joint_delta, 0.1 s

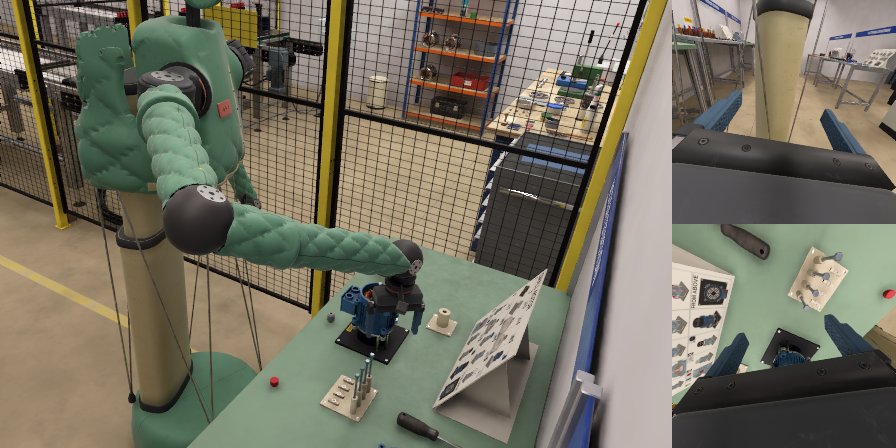R joints 82 64 -107 105 -100 68 -66, 699 -420 208, 0 0 -100, -94 -34 0, 107. L joints -53 50 -14 99 122 -89 29, -27 353 -4, -38 -92 3, -92 37 -10, 110. Torso joints 909. Base. Camera 656 -1449 1036, -10 88 -47, 99 15 7

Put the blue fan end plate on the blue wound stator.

R480517503443508479494503 L501499499499500499500500 T501 B500500500
